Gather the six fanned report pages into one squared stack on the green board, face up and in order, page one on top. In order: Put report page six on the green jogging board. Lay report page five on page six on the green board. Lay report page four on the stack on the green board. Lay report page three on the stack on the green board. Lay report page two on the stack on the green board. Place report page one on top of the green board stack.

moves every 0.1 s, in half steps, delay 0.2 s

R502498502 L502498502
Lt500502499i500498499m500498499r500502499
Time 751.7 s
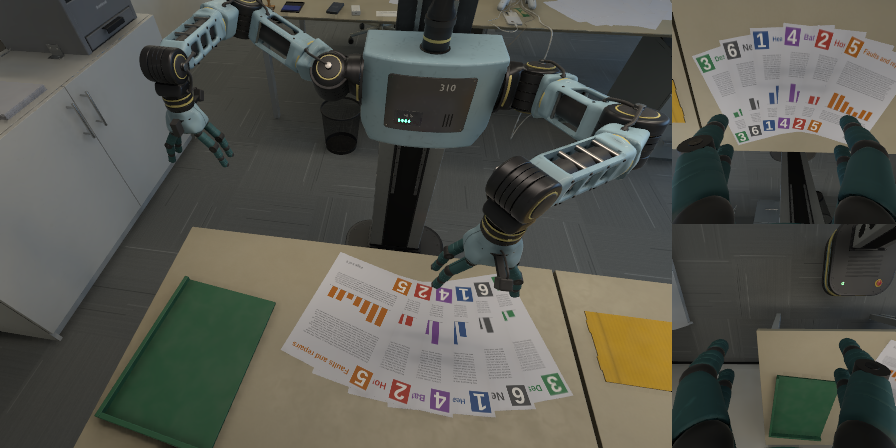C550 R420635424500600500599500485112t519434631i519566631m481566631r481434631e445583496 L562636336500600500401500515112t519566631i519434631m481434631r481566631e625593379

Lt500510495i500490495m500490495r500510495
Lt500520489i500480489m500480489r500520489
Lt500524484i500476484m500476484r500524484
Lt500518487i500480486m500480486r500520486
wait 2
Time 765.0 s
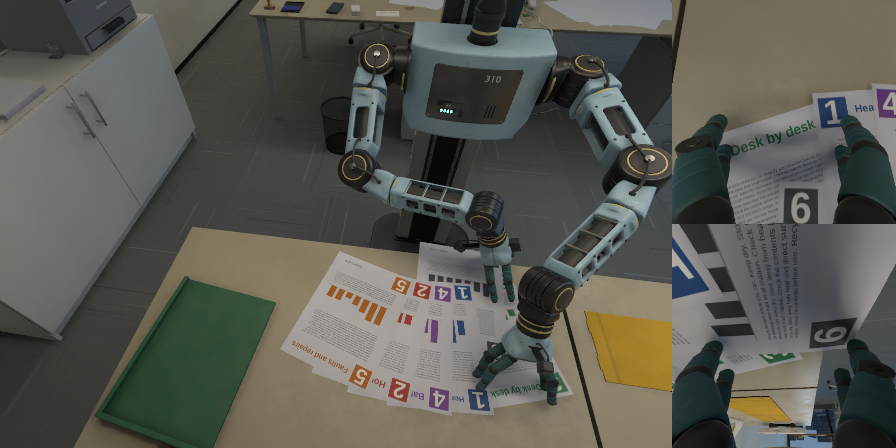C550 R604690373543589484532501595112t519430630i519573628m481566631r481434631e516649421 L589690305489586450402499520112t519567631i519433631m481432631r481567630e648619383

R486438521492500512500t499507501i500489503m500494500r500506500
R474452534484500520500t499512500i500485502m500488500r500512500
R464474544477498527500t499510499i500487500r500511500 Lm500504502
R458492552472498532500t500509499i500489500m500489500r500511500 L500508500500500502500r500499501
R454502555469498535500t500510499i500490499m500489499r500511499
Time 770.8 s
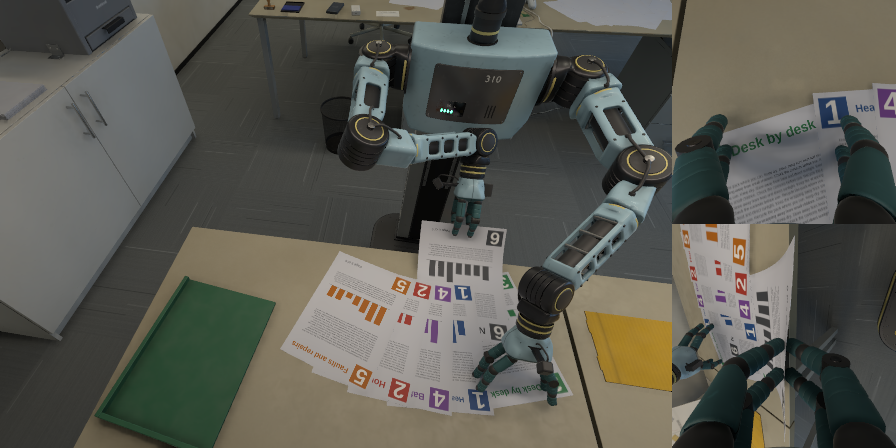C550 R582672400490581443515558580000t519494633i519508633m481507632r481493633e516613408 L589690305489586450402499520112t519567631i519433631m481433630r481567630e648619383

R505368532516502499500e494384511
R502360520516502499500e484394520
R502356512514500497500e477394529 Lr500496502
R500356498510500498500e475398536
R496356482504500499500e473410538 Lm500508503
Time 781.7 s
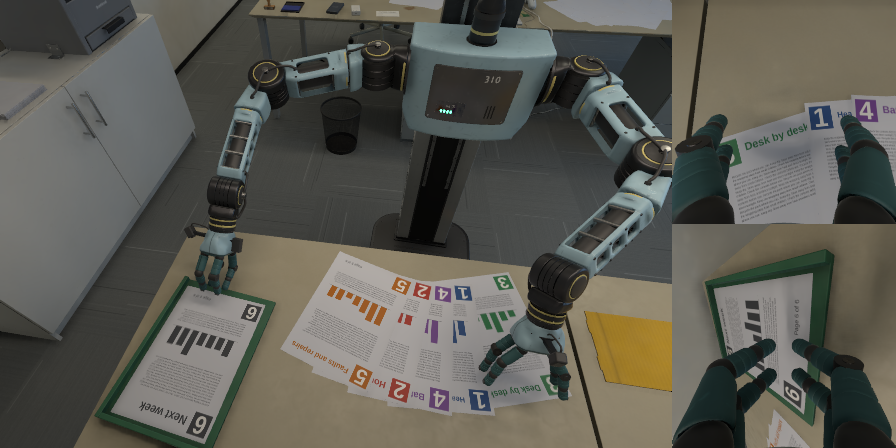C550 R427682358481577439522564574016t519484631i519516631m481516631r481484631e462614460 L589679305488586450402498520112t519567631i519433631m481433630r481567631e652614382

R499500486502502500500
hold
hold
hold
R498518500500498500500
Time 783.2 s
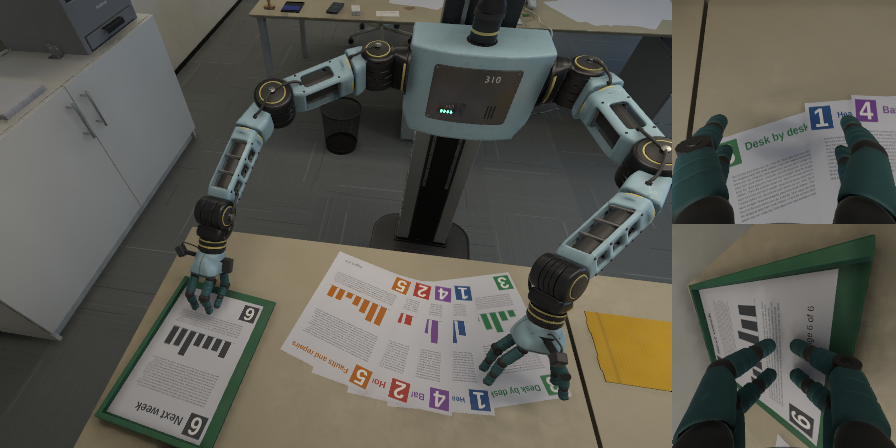C550 R423688353481579442525561575014t519484631i519514630m481514630r481484631e465618450 L589678305488586450402498520112t519567631i519433631m481433630r481567631e652614382

R496494493i500505501m500504501
R500474498m500504501
R500454500
R500452502i500501501m500501501
R503466504i500499500m500499500
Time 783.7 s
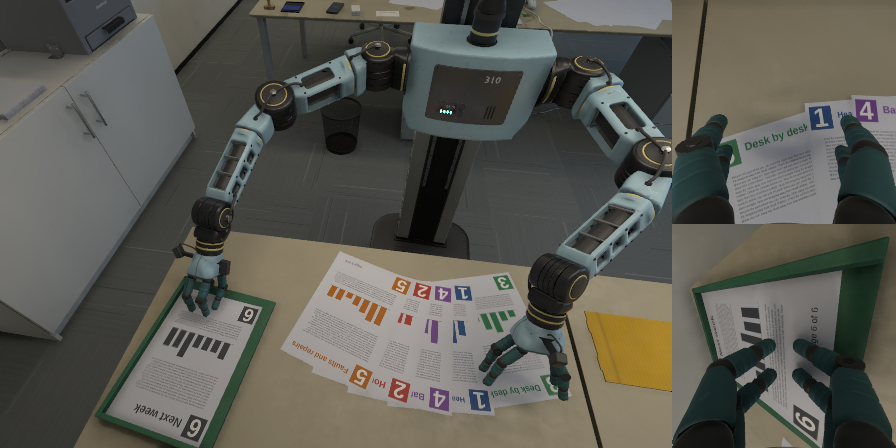C550 R422685351480579442526561575018t519484631i519518631m481518631r481484631e466617449 L589679305488586450402498520112t519567631i519433631m481433630r481567631e652614382

Ri500498500m500498500
hold
hold
B500499500
B500492500
B501478500
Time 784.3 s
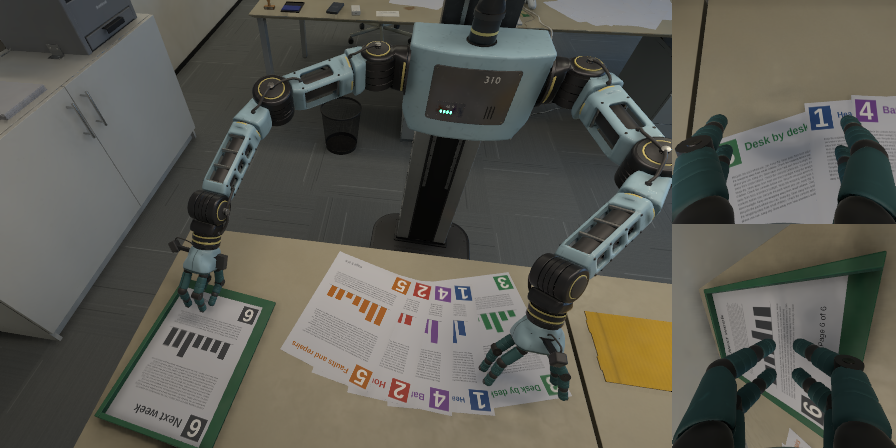C550 R422681351480579442526561575017t519484631i519517631m481517632r481484631e465615450 L589678305488586450402498520112t519567631i519433631m481433630r481567631e652614382

B502463501
B503453501
B503450501
B503454501
B502463501
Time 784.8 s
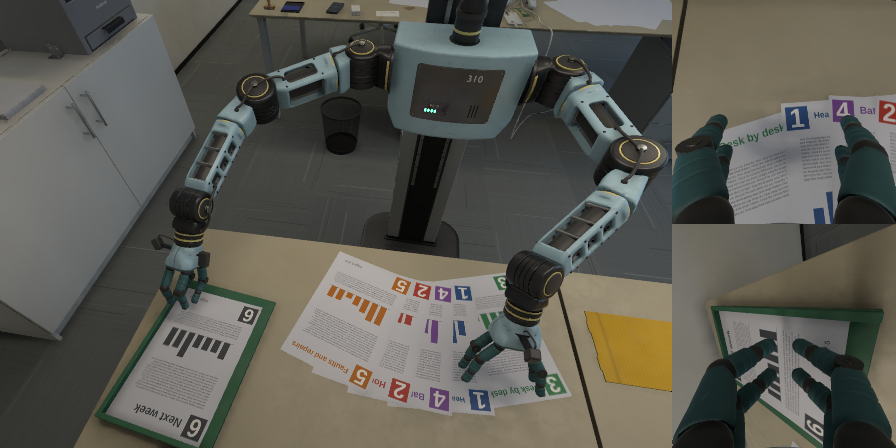C550 R406681353480579442526561575016t519484631i519517631m481516632r481484631e446615452 L573678308488586450402498520112t519567631i519433631m481433630r481567631e633614385

B501477500
hold
hold
hold
hold
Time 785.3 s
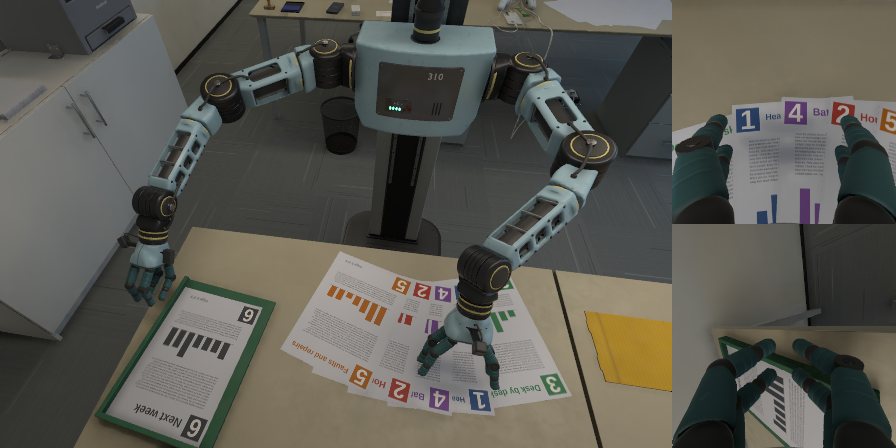C550 R392682355481579442526561575016t519484631i519517631m481516632r481484631e435615454 L559678310488586450402498520112t519567631i519433631m481433630r481567631e623614387

hold
hold
hold
hold
hold
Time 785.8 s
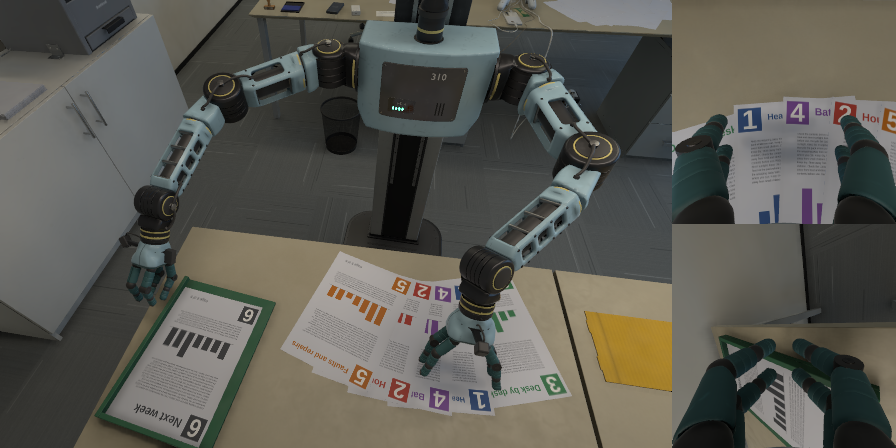C550 R393681355481579442526561575016t519484631i519517631m481516632r481484631e435615454 L560678310488586450402498520112t519567631i519433631m481433630r481567631e623614387

hold
hold
R525486503503500495500t500492500i500507500m500507500r500492500
R552476505506500491500t500480500i500519500m500519500r500481500
R585462507509500486500t500470500i500530500m500530500r500470500
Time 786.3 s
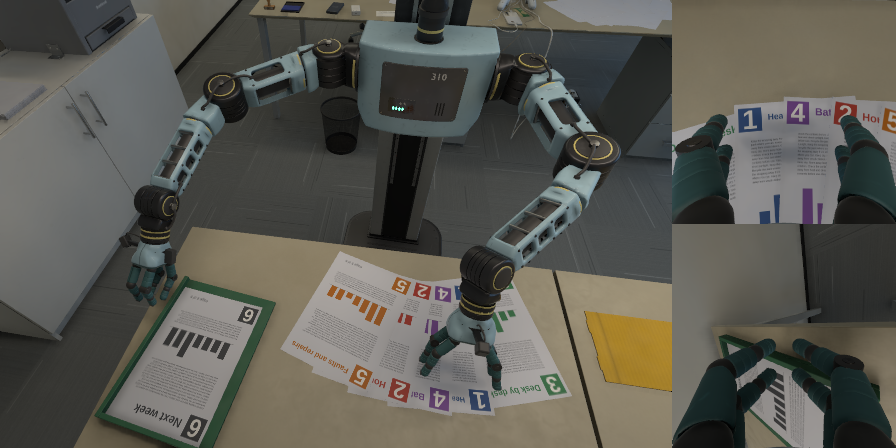C550 R393681355481579442526561575017t519484631i519517631m481517632r481484631e435615454 L560678310488586450402498520112t519567631i519433631m481433630r481567631e623614387

R612458509512500481500t500465499i500537499m500537499r500464499
R633464509515500476500t500468499i500530500m500530500r500470500
R643472511517498474500i500523499m500523499r500478499
R647484510519498472500r500487499
R649490510519498472500m500506499
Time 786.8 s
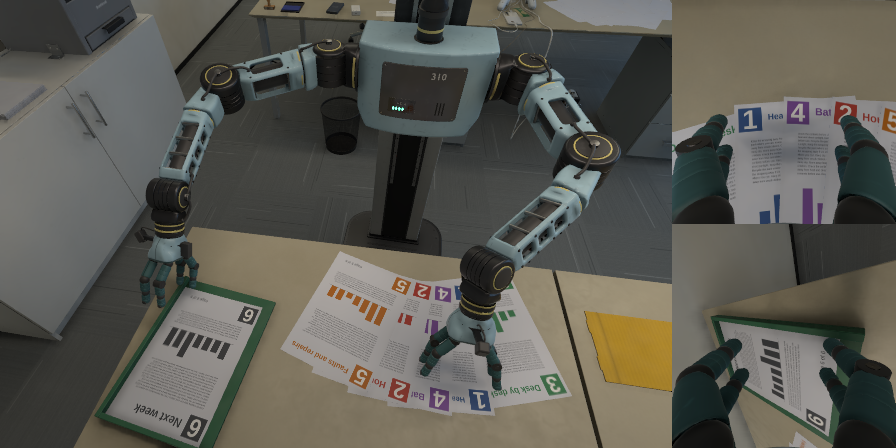C550 R412675356490584447532553578103t519439631i519557632m481557632r481443632e433610458 L560678310488586450402498520112t519567631i519433631m481433630r481567631e623614387

R649494510519498472500
R652496511519498472500e507490474
R652500511519498472500
R652502511519498472500
R650506512519500472500
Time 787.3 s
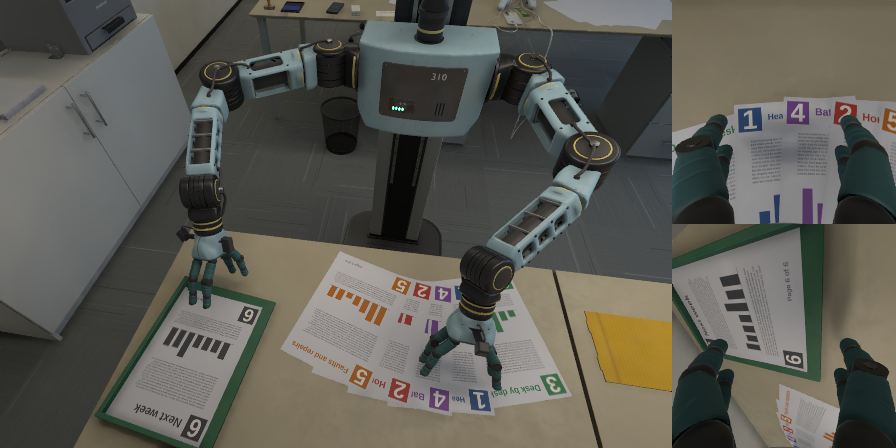C550 R440674358506590458540537584112t519433631i519567631m481566631r481434631e434609456 L560678310488586450402498520112t519567631i519433631m481433630r481567631e622614387

R651510509518500470500
R649516510519498472500
R647522510517498472500
R647528510517498472500e530516447
R641532511517500472500e531516451
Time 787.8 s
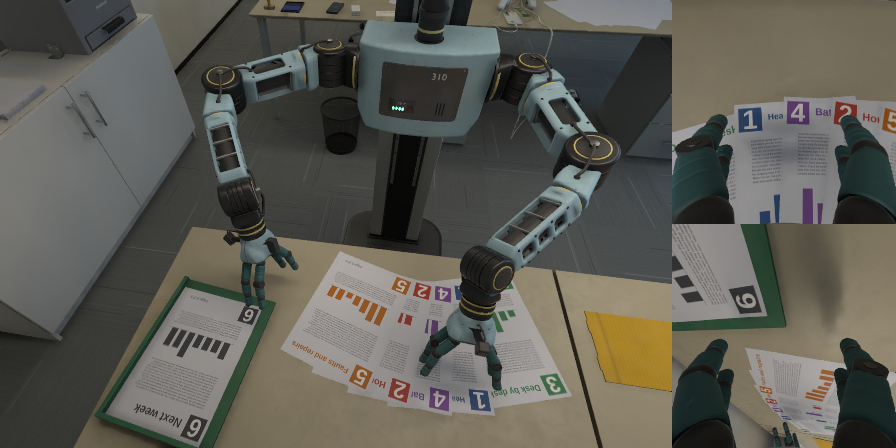C550 R469676359523592469545518587112t519433631i519567631m481566631r481434631e438610448 L560678310488586450402498520112t519567631i519433631m481433630r481567631e622614387

R625530511515500476500
R600526508512500479500
R565516507
R536508505
hold
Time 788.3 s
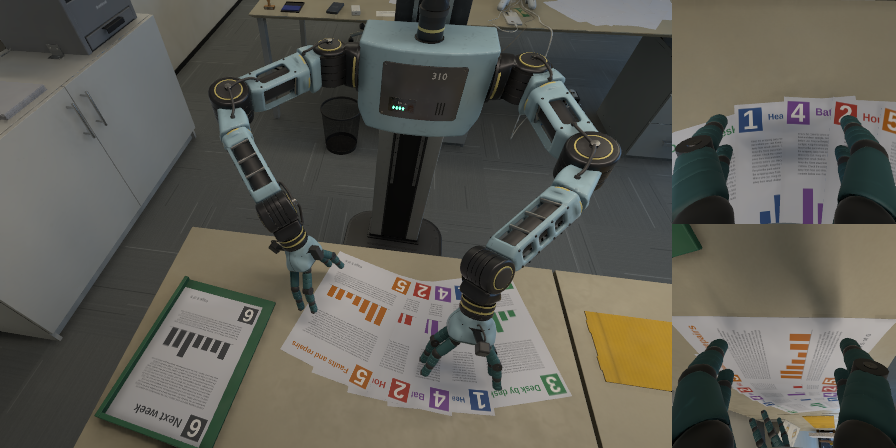C550 R494682361538590478547502589112t519433631i519567631m481566631r481434631e443613440 L560678310488586450402498520112t519567631i519433631m481433630r481567631e622614387

hold
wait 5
R498500502
hold
hold
hold
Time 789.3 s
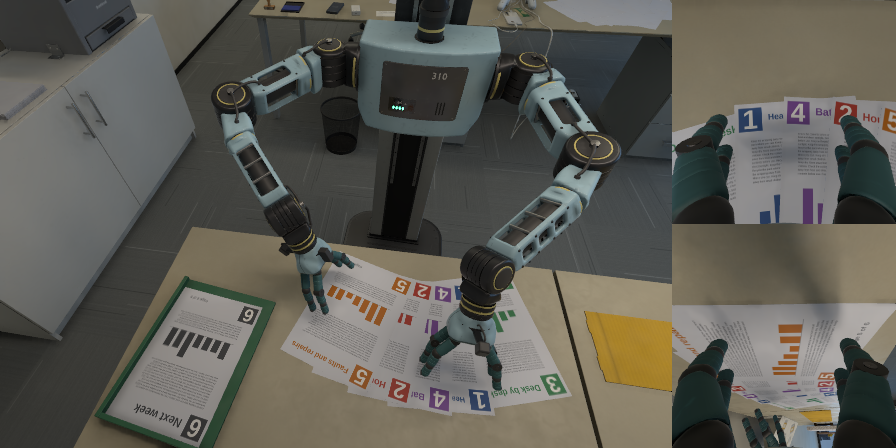C550 R497683361540589479546500589112t519433631i519567631m481566631r481434631e443613440 L560678310488586450402498520112t519567631i519433631m481433630r481567631e622614387

hold
R500518502
R502536502
R502544502
R502538502
R500524502
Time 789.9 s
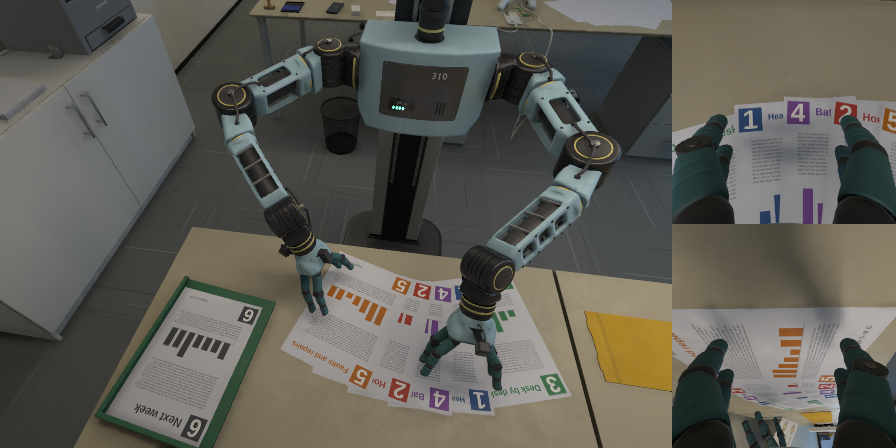C550 R497686361540589479546500589112t519433631i519567631m481566631r481434631e444615439 L560678310488586450402498520112t519567631i519433631m481433630r481567631e622614387

R503514505
R507506513
R514506526t500501500i500499500
R523506542500498500500
R529506553500494500500
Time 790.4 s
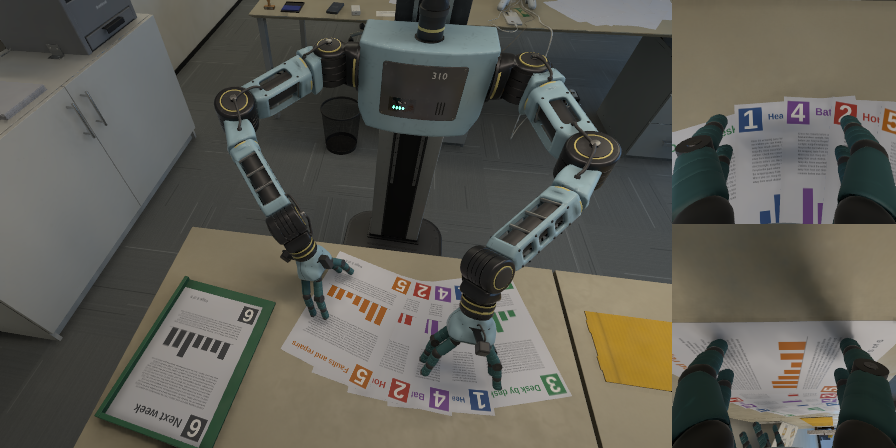C550 R498690362540589479546500589112t519433631i519566631m481566631r481434631e444616439 L560678310488586450402498520112t519567631i519433631m481433630r481567631e622614387

R535506560500490500500
R542506563500484500500t500502501
R544506564500480500500
R546506562500478500500t500502502
R540506555500480500500t500503502
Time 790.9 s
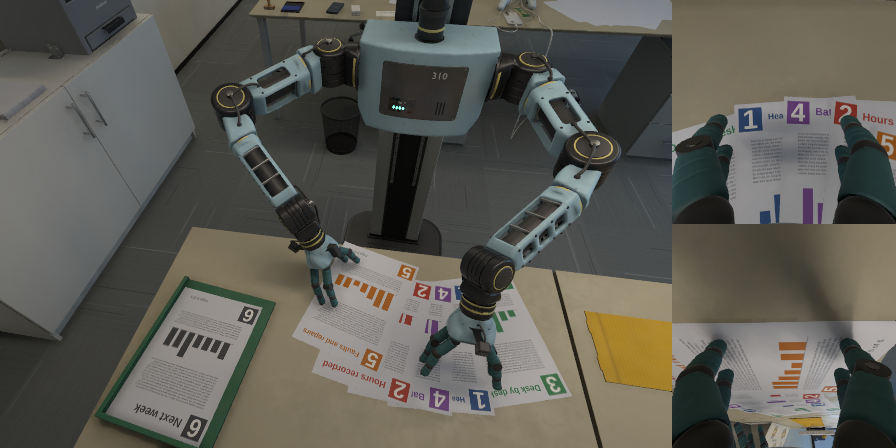C550 R504690373542589482540500592112t519433630i519566631m481566631r481434631e441615443 L560678310488586450402498520112t519567631i519433631m481433630r481567631e622614387

R534502546500484500500e496494503
R523488532
R515470521498494500500
R514448518495498505500t500503501
R519434523490502512500t500506499i500494500m500494500r500506500
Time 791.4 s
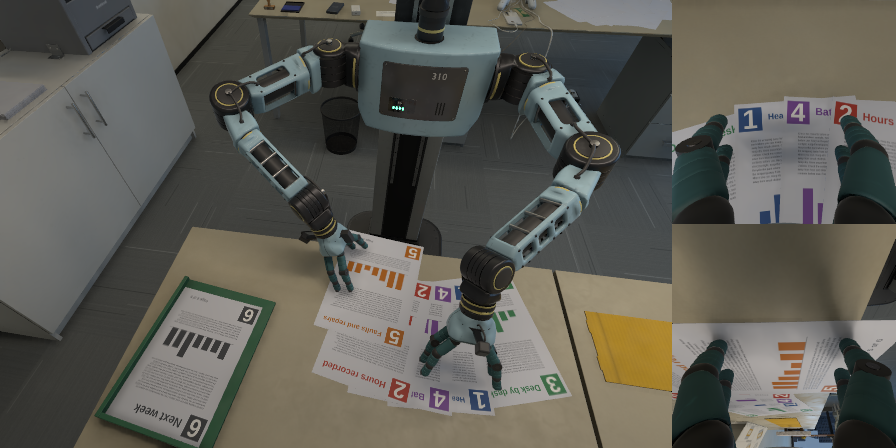C550 R510689380543589486531500595112t518435632i519566631m481566631r481434631e440614444 L560679310488586450402498520112t519567631i519433631m481433630r481567631e622614387

R530448535484506522500t500510499i500488500m500488500r500512500
R542472546479508529500t500509499i500488500r500512500
R550492553474508534500t500510499i500489499m500490499r500511499
R554500554471508537500t500511500i500489500m500490500r500511500
R555504556471508537500t500511500i500489500m500489500r500511500
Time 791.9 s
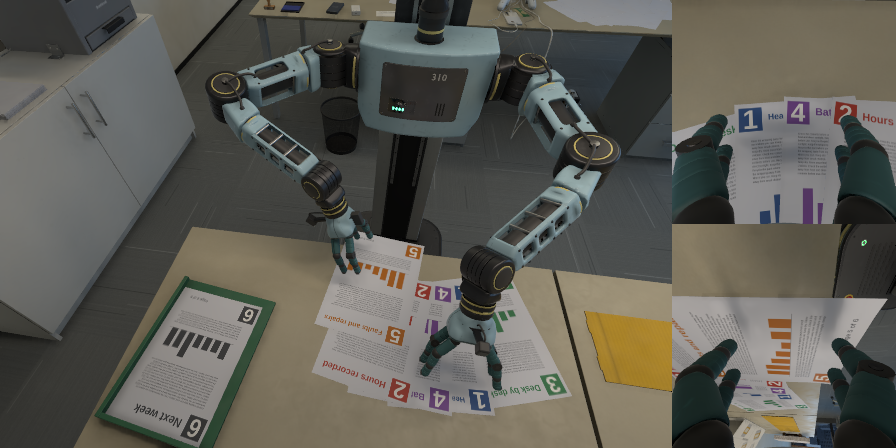C550 R515681386531592477533512594092t518446631i519554631m481555632r481445631e440609443 L560678310488586450402498520112t519567631i519433631m481433630r481567631e623614387

R555504556469510537500t500512500i500488500m500488500r500512500e560500424
R555504556469510537500t500511500i500489500m500489500r500511500e578504414 Le496500499
R556504554469510537500t500511500i500489500m500489500r500511500
R556504554469510537500t500506500i500488500m500489500r500512500
R554504554469510535500t500505500i500495500m500490500r500505500
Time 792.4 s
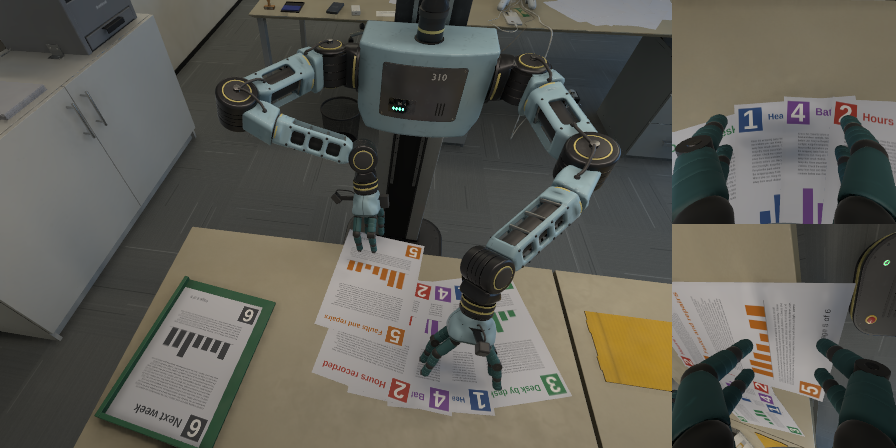C550 R524682396505591458531538587059t518463631i519539631m481540631r481461631e452609429 L560678310488586450402498520112t519567631i519433631m481433630r481567631e622614387

R547504549472508530500t500504500i500495500m500495500r500505500
R539502541477506525500t500503499i500496499m500496499r500504499
R526502527485504517500t500510498i500484497m500487497r500515497
Rt500503499i500495499m500495499r500505499
Rt500499501i500502501m500501501r500499501
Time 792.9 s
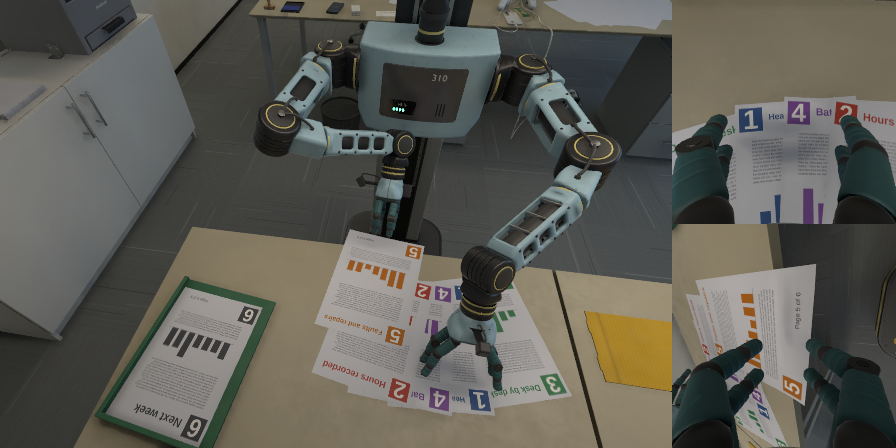C550 R533682405484580443525559576041t518471631i519529631m481529631r481471631e474615416 L560678310488586450402498520112t519567631i519433631m481433630r481567631e622614387

Rt500496501m500505501
Ri500505501r500496501
hold
R498504502m500501500
R498524500
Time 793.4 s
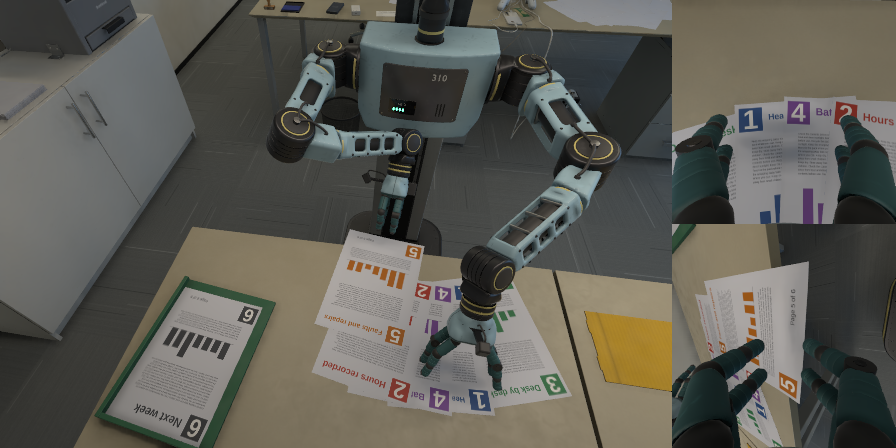C550 R534683406481579441524562575040t518472631i519528631m481528631r481472631e477615415 L560679310488586450402498520112t519567631i519433631m481433630r481567631e622614387

R498550498
R500566498
R498570498t500505500i500495500m500495500r500505500
R496550491
R492526481t500505500i500495500m500495500r500505500
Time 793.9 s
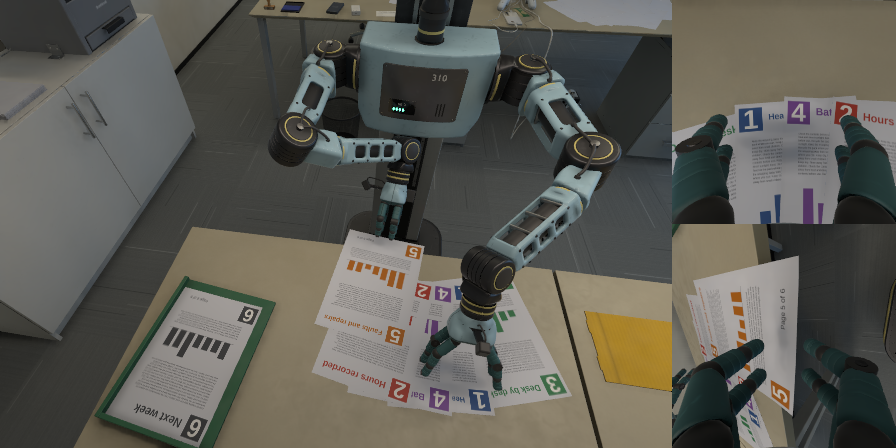C550 R534691405481579441524562575039t518473631i519528631m481527631r481473631e478620415 L560679310488586450402498520112t519567631i519433631m481433630r481567631e622614387

R491504477t500501500m500499500r500502500
R491494475t500503499i500494499m500495499r500506499
R494486479t500502500i500498500m500498500r500502500e488478500
R495482485t500503500i500495499m500495499r500505499
R496476491t500499500i500499500m500501500r500500501
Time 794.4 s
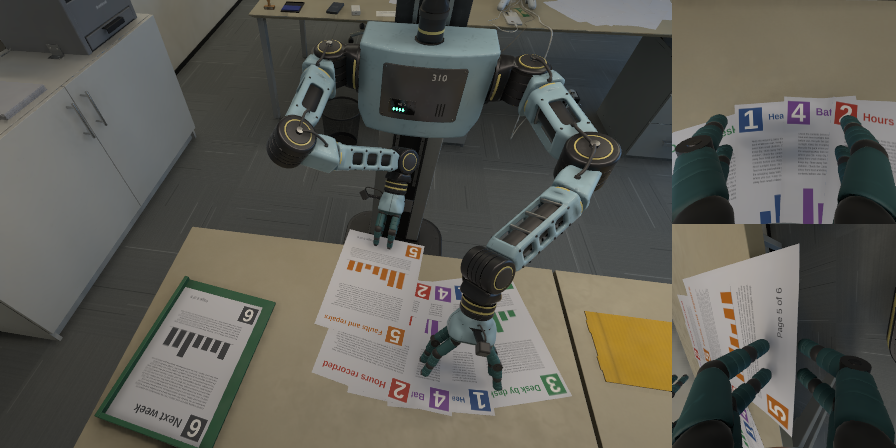C550 R533694401481579441524562575026t518479631i519521631m481521631r481480631e476619416 L560678310488586450402498520112t519567631i519433631m481433630r481567631e622614387

R497474495t500502499i500495499m500496499r500505499
R497474496t500504500i500496500m500497500r500504500
R498476498t500504501m500497501r500505500
R500478500t500503501i500497501m500497501r500504501
R500482502t500504500i500496500m500497500r500504500
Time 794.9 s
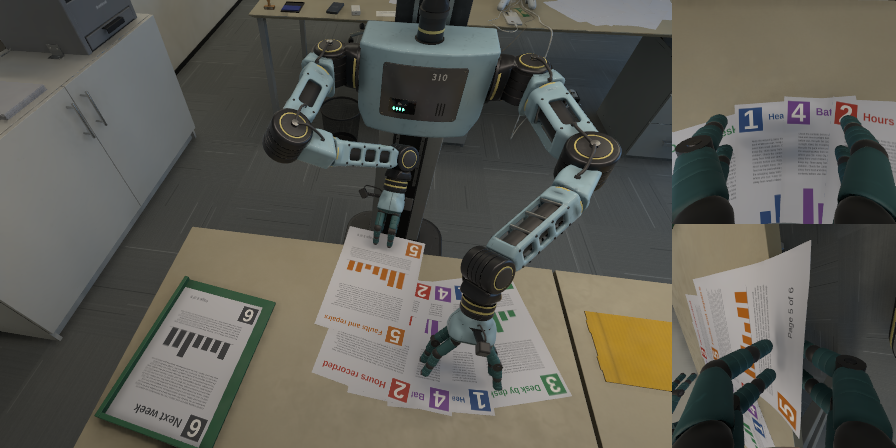C550 R532689399481579441524562575017t518483631i519516631m481517631r481485631e475616416 L560679310488586450402498520112t519567631i519433631m481433630r481567631e622614387

R500486502t500505500i500496500m500495500r500505500
R500490502t500505500i500495500m500495500r500505500
Rt500505500i500496500r500505500
R500494500t500505500i500496500m500496500r500505500
Rt500505500i500495500m500495500r500505500
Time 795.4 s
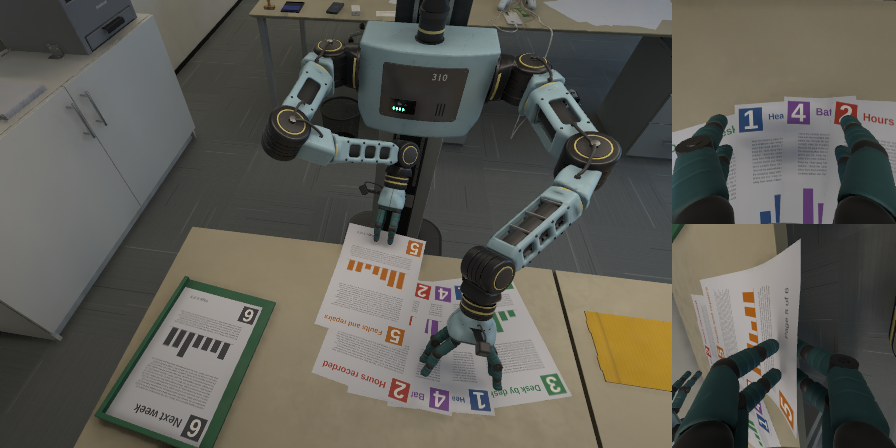C550 R532687399481579441524562575005t518489631i519511631m481512631r481491631e474615416 L560679310488586450402498520112t519567631i519433631m481433630r481567631e622614387

Rt500505500r500505500
R500496502t500505500i500495500m500495500r500505500
Rt500506500i500494500m500494500r500506500
R501494504t500507499r500506499
R498490502t500505499m500492499
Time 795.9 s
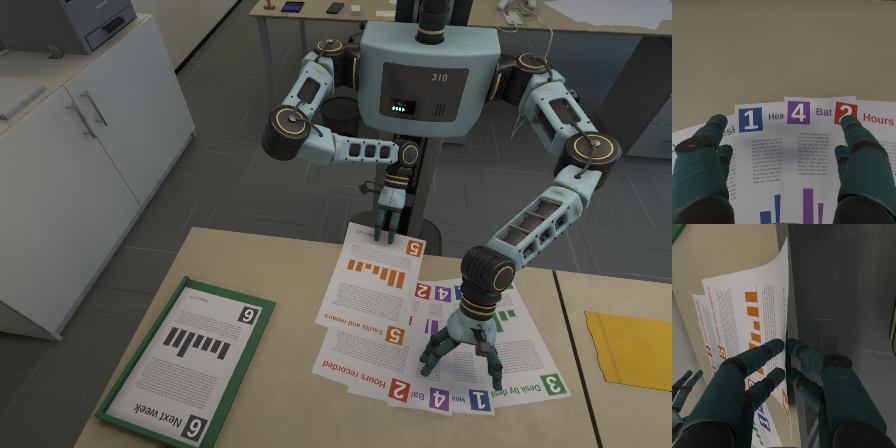C550 R532686399481579441524562575000t518493633i519508632m481509632r481494633e474614416 L560679310488586450402498520112t519567631i519433631m481433630r481567631e622614387

R498474498t500506497i500494497m500494497r500507497
R496454491502500500500t500509496i500489495m500490495r500511495
R492428481504500499500r500512495
R490406469506500499500m500490496e462440516
R486390460e459432521
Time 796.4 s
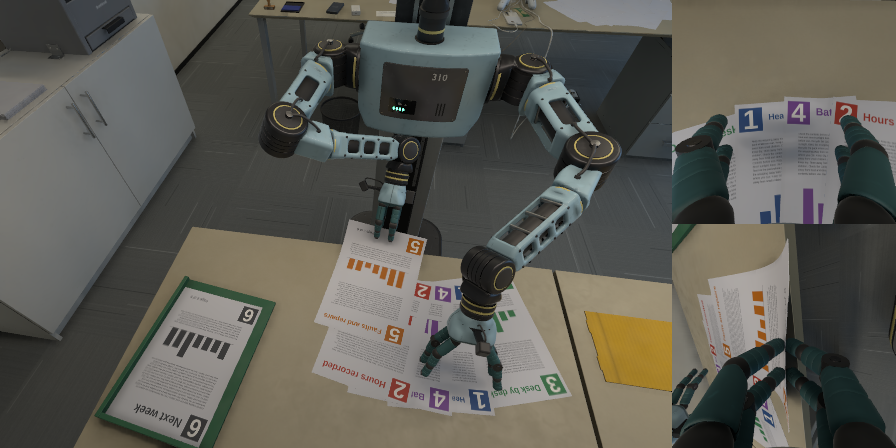C550 R532680398481579442524561576000t518494633i519508633m481509633r481494633e472611417 L560679310488586450402498520112t519567631i519433631m481433630r481567631e622614387

R484382450504500499500e458430525
R482378442
R478376435502500498500
R477376429
R474376426502500500500
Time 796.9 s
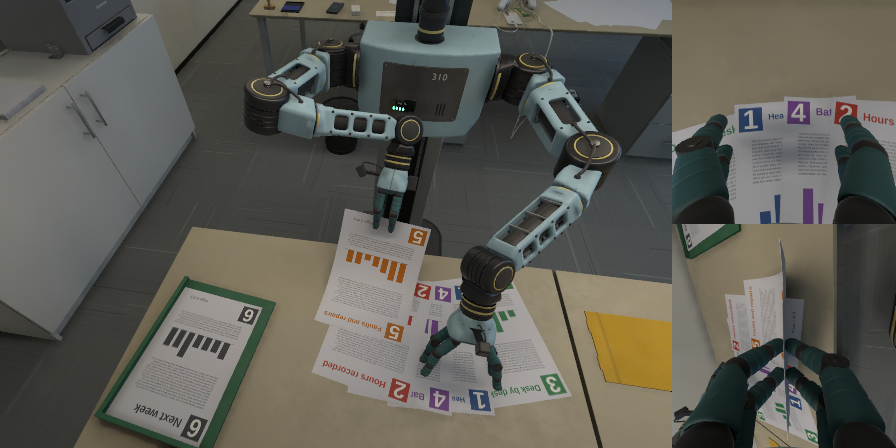C550 R529658388482581445525558577000t518494633i519508633m481509633r481495633e464598421 L560679310488586450402498520112t519567631i519433631m481433630r481567631e622614387

R474378424500500500500
R476380423
R475380421496500501500
R473382422494500501500e504458511
R467384421
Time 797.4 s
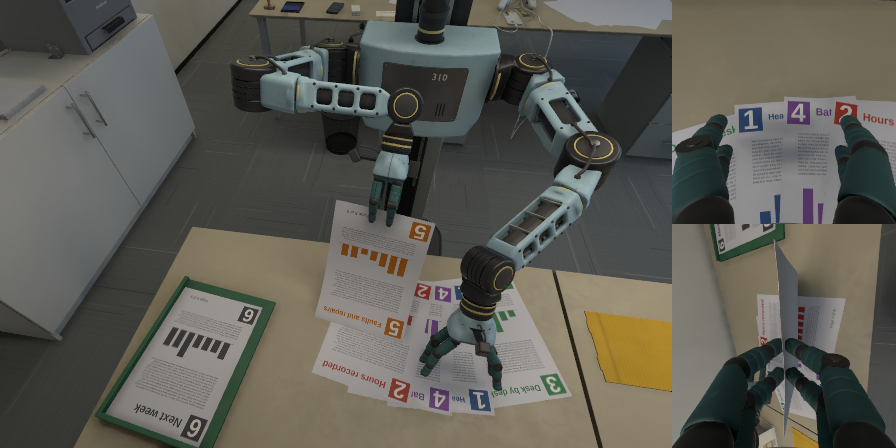C550 R524634372482582445525557578000t518494633i519508633m481509633r481495633e461590426 L560679310488586450402498520112t519567631i519433631m481433630r481567631e622614387

R459392421492500502500
R435416424492500502500
R409444427490500502500
R386470432488500502500
R374488436489500504500
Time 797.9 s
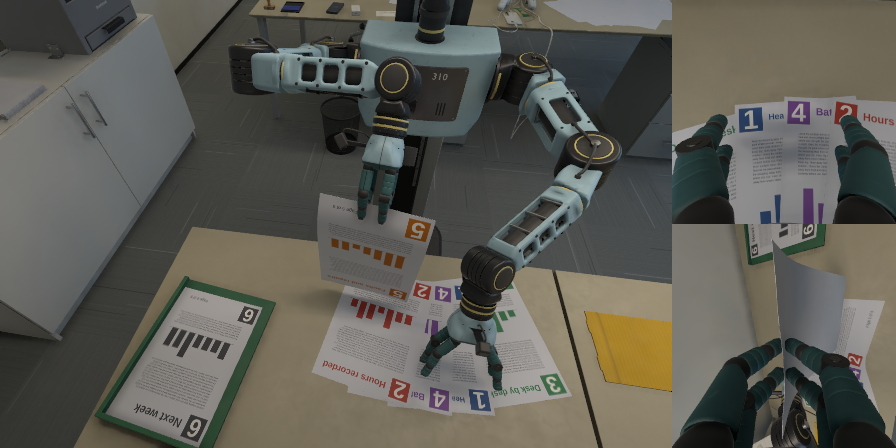C550 R512615355482579442524561575000t518494633i519508633m481509633r481495633e460584428 L560679310488586450402498520112t519567631i519433631m481433630r481567631e622614387

R368498444489500504500
R365502451489500504500
R362506457489500504500
R360508464489500504500
R359510470491502504500e456522546
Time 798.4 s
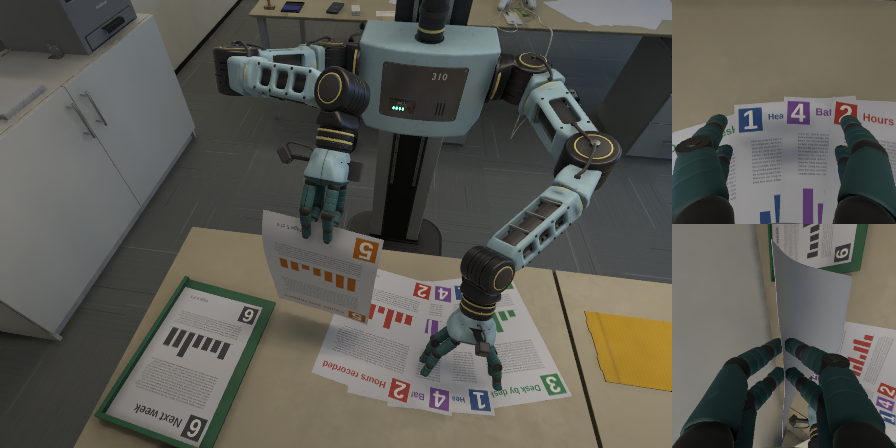C550 R488614345480575437523566572000t518494633i519508633m481509633r481495633e449589436 L560679310488586450402498520112t519567631i519433631m481433630r481567631e622614387

R358512476491502504500
R357514483490500502500
R356514487490500502500
R357514489490500502500
R359514491491500504500
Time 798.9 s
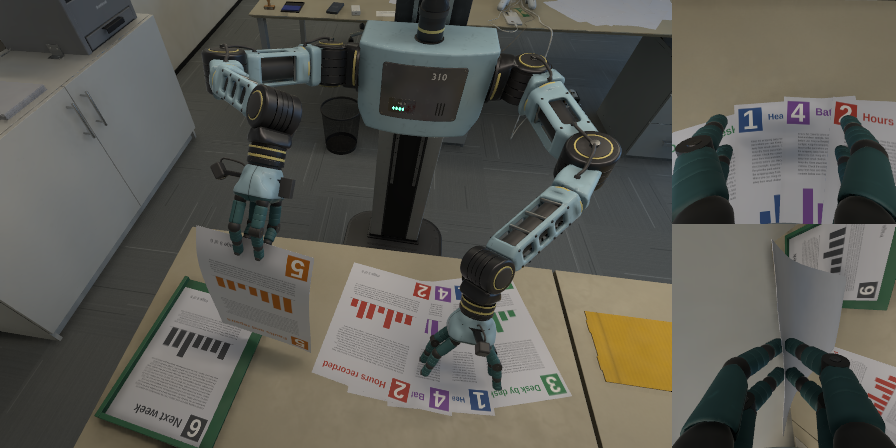C550 R460617340479571433522571568000t518494633i519508633m481509633r481495633e441594445 L560678310488586450402498520112t519567631i519433631m481433630r481567631e622614387

R376514493493500504500
R399510497
R436506499496502503500
hold
hold
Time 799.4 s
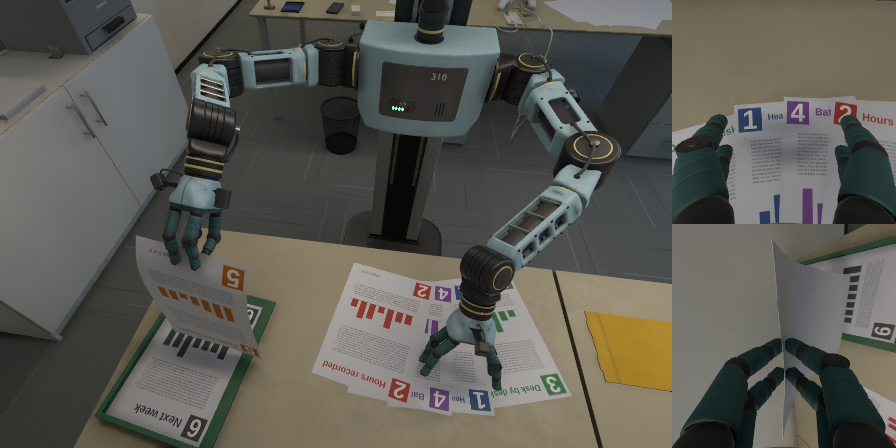C550 R437620338478568430521574565000t518494633i519508633m481509633r481495633e437598451 L560678310488586450402498520112t519567631i519433631m481433630r481567631e622614387

R498498502
R500498502498500500500
hold
hold
hold
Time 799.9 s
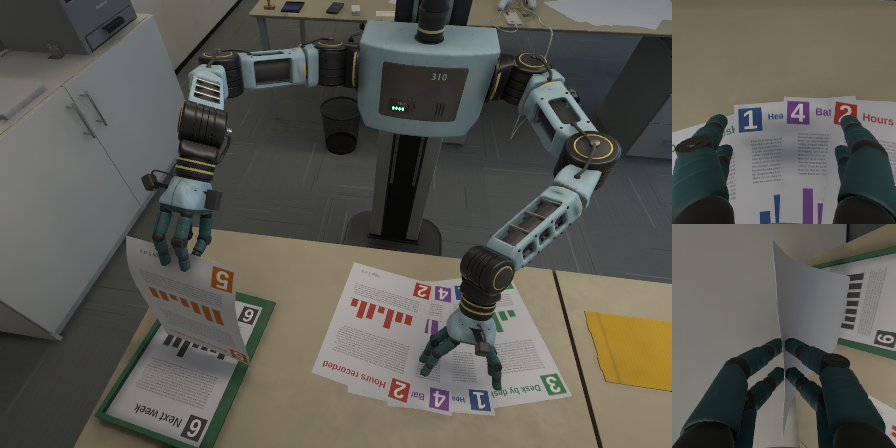C550 R435620338477567429520574564000t518494633i519508633m481509633r481495633e437599451 L560678310488586450402498520112t519567631i519433631m481433630r481567631e622614387

hold
R506508521502500500500
R511520541504500499500
R517536570506500499500
R521548592507500496500
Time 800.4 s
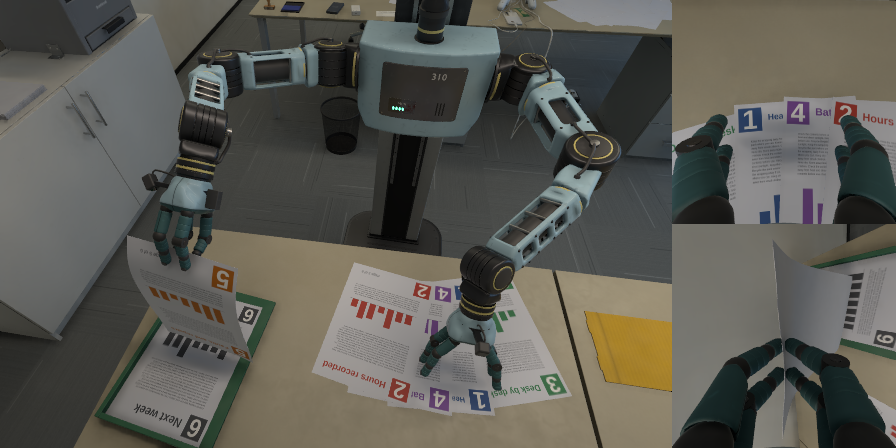C550 R436621340477567430520574564000t518494633i519508633m481509633r481495633e436599453 L560679310488586450402498520112t519567631i519433631m481433630r481567631e622614387

R524558605509500496500
R529566610509498496500
R530576606510498498500
R530588596
R524602575
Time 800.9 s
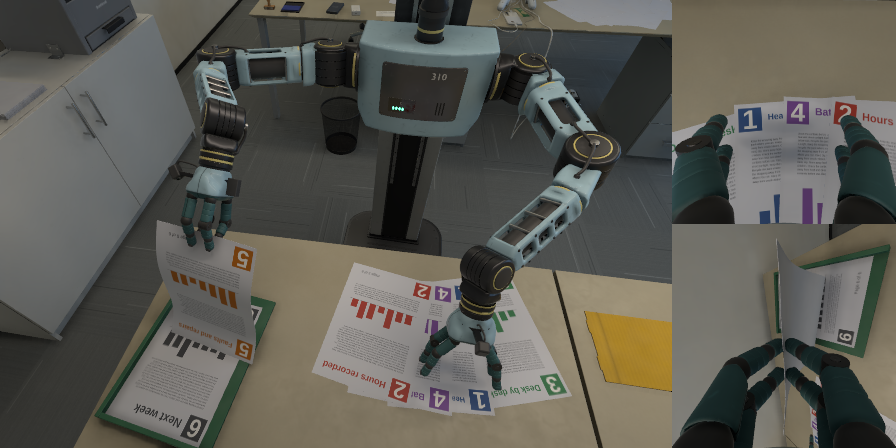C550 R440632359479571433521571568000t518494633i519508633m481509633r481495633e431604469 L560678310488586450402498520112t519567631i519433631m481433630r481567631e622614387

R517616554
R511624532500500500500
R503630516498500500500
R496630499494500501500e498518490
R489628488492500502500e503518473
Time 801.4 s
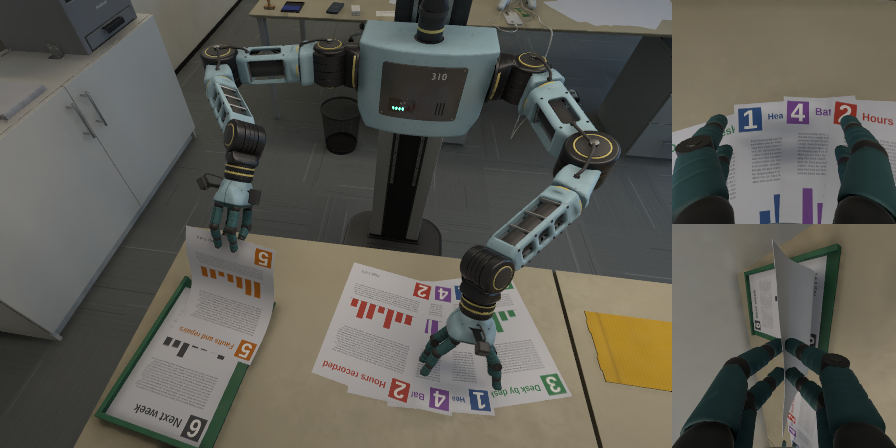C550 R443657369479571433521570568000t518494633i519508633m481509633r481495633e430609478 L560678310488586450402498520112t519567631i519433631m481433630r481567631e622614387

R483620475490500502500e504516458
R477610466e506522452
R474590465494500501500e508524449
R477568466e509522453
R485540477496500503500e507516466
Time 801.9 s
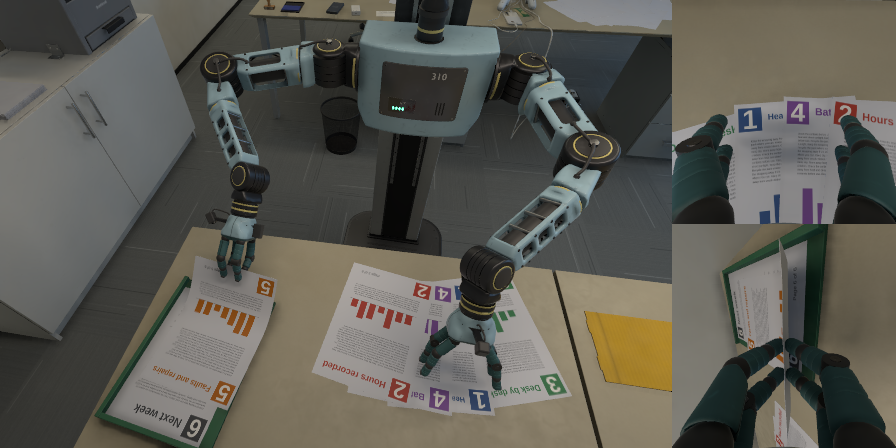C550 R439678364478568430521573565000t518494633i519508633m481509633r481495633e431613471 L560678310488586450402498520112t519567631i519433631m481433630r481567631e622614387

Re504508481
hold
R500500500
hold
hold
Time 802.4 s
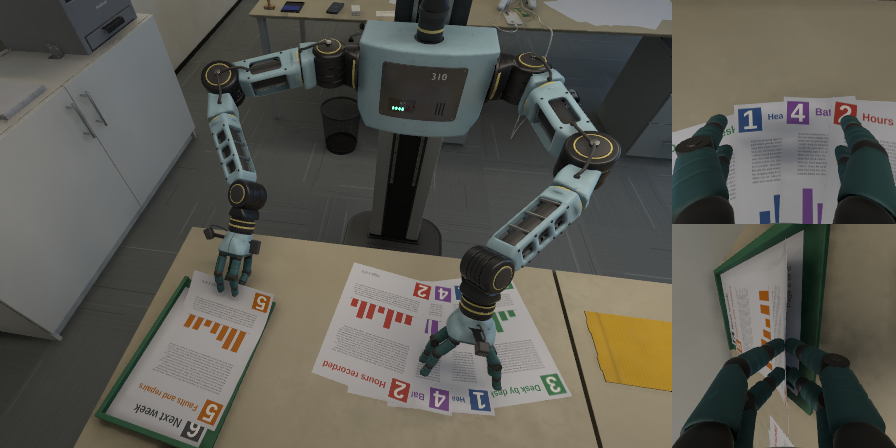C550 R437683361477567429520574564000t518494633i519508633m481509633r481495633e431614467 L560678310488586450402498520112t519567631i519433631m481433630r481567631e622614387

R495502497500498500500
R488506492
R479512486500496500500
R472516481
R472514481500496500500
R474512485
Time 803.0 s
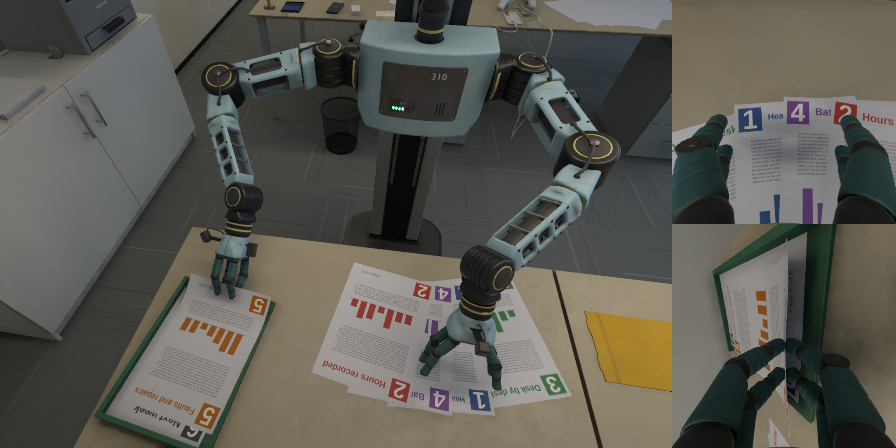C550 R434685359479567429519574564000t518494633i519508633m481509633r481495633e432615466 L560678310488586450402498520112t519567631i519433631m481433630r481567631e622614387

R484504491
R493498495498498500500
R498490498t500504498i500494497m500494497r500505497
R502488502t500496498i500502498m500501498r500496498
R503490505t500490498i500507498m500506498r500490498
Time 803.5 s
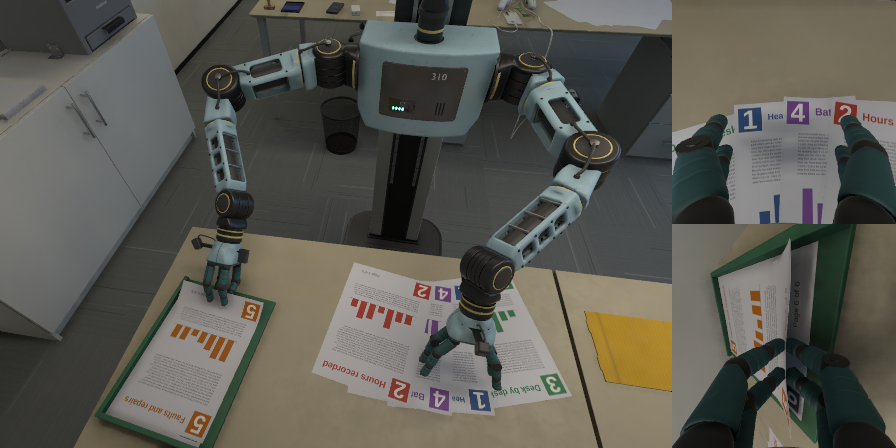C550 R430686356480567428518574564000t518494633i519508633m481509633r481494633e432615464 L560678310488586450402498520112t519567631i519433631m481433630r481567631e622614387

R504492511t500490498i500508498m500507498r500489498
R510496527r500492499
R515496542t500497500i500503500m500503500
R519496559r500499500
R520492567502500500500
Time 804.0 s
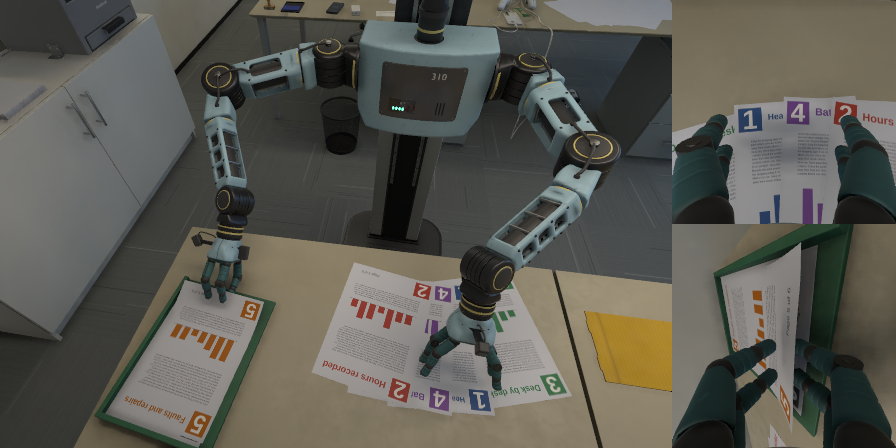C550 R432685359480567428518575564016t518484630i519516631m481516631r481484631e431615467 L560679310488586450402498520112t519567631i519433631m481433630r481567631e622614387

R517482554506500499500
R506472529512502498500
R476470485517502494500
R449474443521502494500e507484435
R446486417521500494500
